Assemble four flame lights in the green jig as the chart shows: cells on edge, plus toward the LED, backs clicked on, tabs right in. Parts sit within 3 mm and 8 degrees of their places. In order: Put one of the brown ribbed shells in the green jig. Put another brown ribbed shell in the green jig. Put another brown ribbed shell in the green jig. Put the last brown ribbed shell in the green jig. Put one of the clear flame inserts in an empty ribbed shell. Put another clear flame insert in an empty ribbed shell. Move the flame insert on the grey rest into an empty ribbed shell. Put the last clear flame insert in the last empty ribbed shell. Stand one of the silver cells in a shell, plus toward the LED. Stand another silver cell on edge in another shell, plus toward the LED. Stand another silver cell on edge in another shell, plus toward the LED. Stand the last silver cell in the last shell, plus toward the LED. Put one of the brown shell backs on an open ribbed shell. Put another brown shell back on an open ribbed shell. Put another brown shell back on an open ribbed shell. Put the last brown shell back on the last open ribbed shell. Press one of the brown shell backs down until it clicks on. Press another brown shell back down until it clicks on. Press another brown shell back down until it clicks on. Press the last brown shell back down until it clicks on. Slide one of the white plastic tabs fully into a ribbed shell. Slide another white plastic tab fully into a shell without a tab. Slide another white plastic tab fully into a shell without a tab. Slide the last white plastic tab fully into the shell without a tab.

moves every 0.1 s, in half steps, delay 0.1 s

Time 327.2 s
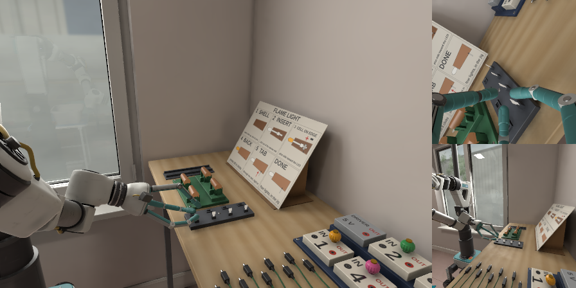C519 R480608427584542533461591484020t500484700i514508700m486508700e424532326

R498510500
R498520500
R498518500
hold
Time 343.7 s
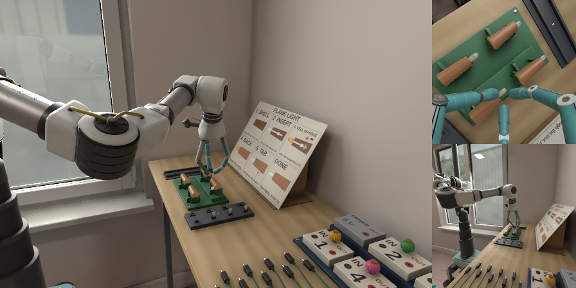C519 R491599475494595531569482570017t500486700i513508699m487507700e445541374

R500532516
R499516506502494502500
hold
hold
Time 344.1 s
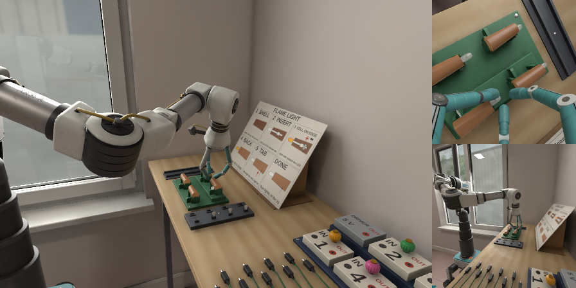C519 R491605478487593533564482575017t500486700i513508699m487507700e445542380

hold
R496514503
R496528503
R498526502
R502512502
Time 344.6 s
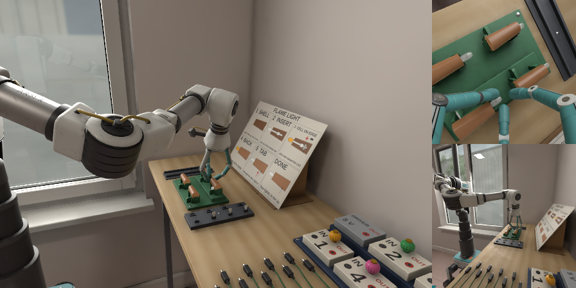C519 R491607478487593533564482575017t500486700i513508699m487507700e445543381

R504500503
R504498503
hold
R502498502
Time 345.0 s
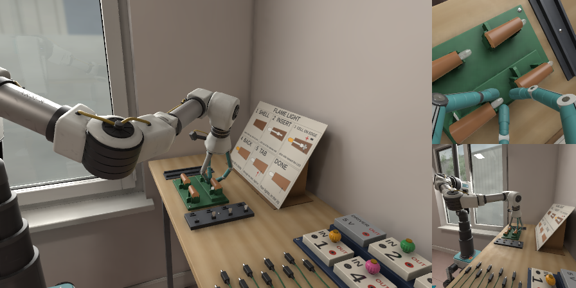C519 R492609479487593533564482575017t500486700i513508699m487507700e445544382

Rt500500499
hold
R498498500
R496496499
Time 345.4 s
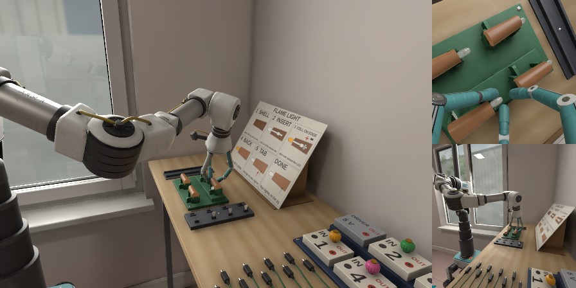C519 R492609479487593533564482575017t500484699i513508699m487507700e445544382

R494496497
hold
R492498499t500501500
R492496499
